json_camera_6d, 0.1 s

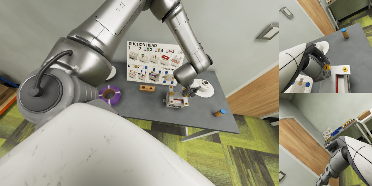R 576 252 184, 34 -68 65, 94 24 -24, 104, tips 9 -10 133, 25 112 135, 7 113 135, -11 113 131. L 301 11 594, -1 55 84, -93 30 -20, 16, tips 16 -34 134, 25 -66 135, 6 -66 135, -11 -47 60. Base. Head 38 57. Camera 620, 0 -55 -84
{"right": {"position": [0.576, 0.252, 0.184], "rotation": [-0.004, -0.695, -0.719, 0.939, 0.244, -0.242], "gripper": 0.104, "thumb": [0.009, -0.010, 0.133], "index": [0.025, 0.112, 0.135], "middle": [0.007, 0.113, 0.135], "ring": [-0.011, 0.113, 0.131]}, "left": {"position": [0.301, 0.011, 0.594], "rotation": [0.359, 0.784, -0.507, -0.933, 0.297, -0.201], "gripper": 0.016, "thumb": [0.016, -0.034, 0.134], "index": [0.025, -0.066, 0.135], "middle": [0.006, -0.066, 0.135], "ring": [-0.011, -0.047, 0.060]}, "base": [0.000, 0.000, 0.000], "head": [0.664, 0.987]}

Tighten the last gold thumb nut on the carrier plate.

{"right": {"position": [0.576, 0.252, 0.185], "rotation": [-0.005, -0.695, -0.719, 0.939, 0.245, -0.243], "gripper": 0.104, "thumb": [0.009, -0.010, 0.133], "index": [0.025, 0.112, 0.135], "middle": [0.007, 0.113, 0.135], "ring": [-0.011, 0.113, 0.131]}, "left": {"position": [0.302, 0.009, 0.594], "rotation": [-0.079, 0.832, -0.549, -0.997, -0.064, 0.046], "gripper": 0.002, "thumb": [0.016, -0.053, 0.127], "index": [0.024, -0.059, 0.133], "middle": [0.006, -0.059, 0.131], "ring": [-0.011, -0.046, 0.061]}, "base": [0.000, 0.000, 0.000], "head": [0.662, 0.987]}
